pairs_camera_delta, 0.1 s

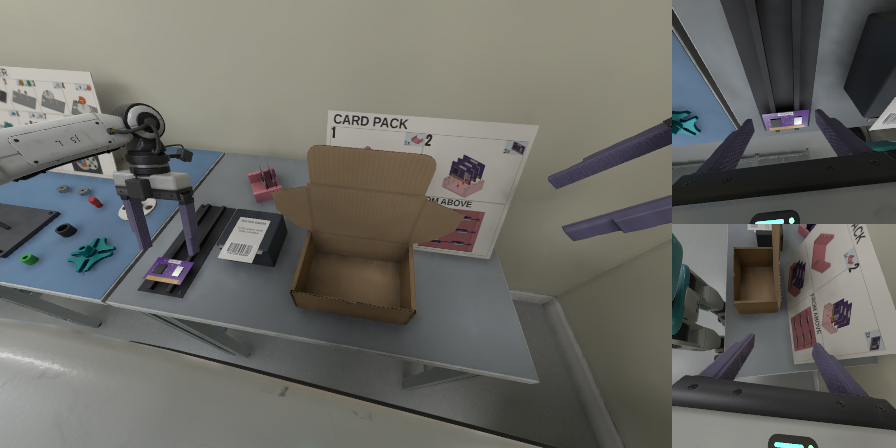R 339 -31 326, -49 38 78, 37 -72 58, 100. L -380 50 510, -6 93 37, 99 9 -7, 106. Base. Camera 485, 0 -63 -78

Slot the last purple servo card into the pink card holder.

L: position x=+2 y=+23 z=+8 rotation rx=+0.0 ry=+1.6 rz=+1.9 | base forward=+0 left=+0 turn_left=+0.0
